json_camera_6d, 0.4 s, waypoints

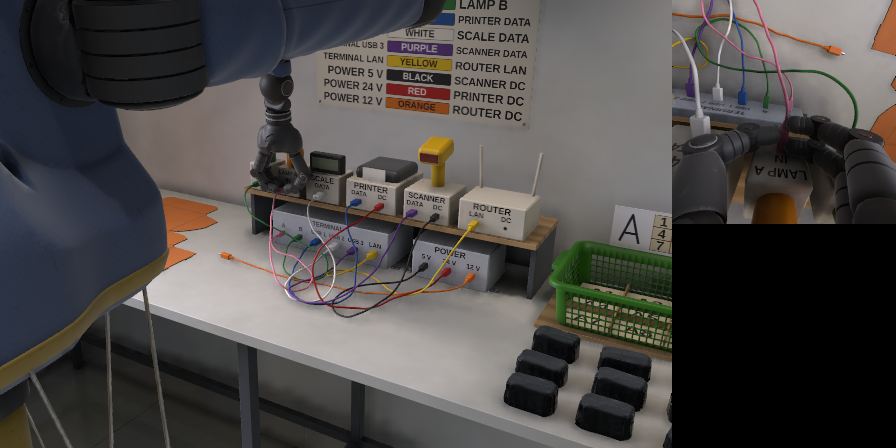R -129 -79 1667, 2 89 46, -91 -17 37, 5, tips 0 -15 158, 15 12 158, -15 12 160. Base. Camera 662, 0 -94 -35
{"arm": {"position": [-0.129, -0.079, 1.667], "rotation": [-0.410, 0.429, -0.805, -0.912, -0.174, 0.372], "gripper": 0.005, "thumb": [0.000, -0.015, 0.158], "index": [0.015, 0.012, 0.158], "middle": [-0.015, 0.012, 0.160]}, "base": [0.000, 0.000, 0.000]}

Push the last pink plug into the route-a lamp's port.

{"arm": {"position": [-0.125, -0.081, 1.672], "rotation": [-0.410, 0.435, -0.802, -0.912, -0.171, 0.373], "gripper": 0.000, "thumb": [0.000, -0.003, 0.151], "index": [0.015, 0.004, 0.154], "middle": [-0.015, 0.001, 0.154]}, "base": [0.000, 0.000, -0.001]}
